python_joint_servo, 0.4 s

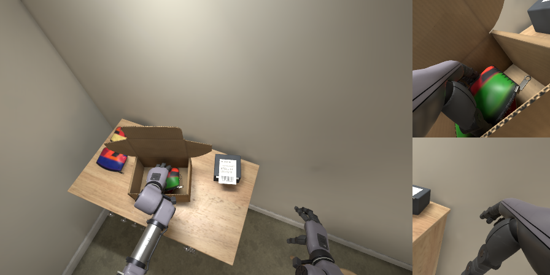R joints -17 5 109 21 -38 3, 438 -242 975, 29 30 -91, 96 -8 28, 96, tips 15 -12 123, 26 105 124, 5 106 125, -16 106 122, -40 102 103. L joints -10 -2 90 -26 -39 27, 440 302 909, 12 12 -99, -95 -26 -15, 96, tips 12 6 124, 26 -111 122, 5 -101 127, -15 -99 124, -37 -89 109. Torso joints 746. Base. Camera 224 24 1765, 49 18 -85, 35 -94 0
right.servo_j([-0.293, 0.088, 1.910, 0.362, -0.666, 0.044])
right.gripper.move(0.096)
right.move_thumb(0.015, -0.012, 0.123)
right.move_index(0.026, 0.105, 0.124)
right.move_middle(0.005, 0.106, 0.125)
right.move_ring(-0.016, 0.106, 0.122)
right.move_little(-0.040, 0.102, 0.103)
left.servo_j([-0.174, -0.041, 1.573, -0.457, -0.680, 0.471])
left.gripper.move(0.096)
left.move_thumb(0.012, 0.006, 0.124)
left.move_index(0.026, -0.111, 0.122)
left.move_middle(0.005, -0.101, 0.127)
left.move_ring(-0.015, -0.099, 0.124)
left.move_little(-0.037, -0.089, 0.109)
torso.move(0.746)
base.move(0.000, 0.000, 0.000)

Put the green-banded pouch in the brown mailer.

right.servo_j([-0.294, 0.088, 1.910, 0.363, -0.666, 0.044])
left.servo_j([-0.159, -0.033, 1.464, -0.510, -0.595, 0.547])
left.gripper.move(0.082)
left.move_thumb(0.012, -0.008, 0.126)
left.move_index(0.026, -0.107, 0.124)
left.move_middle(0.005, -0.094, 0.128)
left.move_ring(-0.015, -0.093, 0.124)
left.move_little(-0.038, -0.090, 0.109)
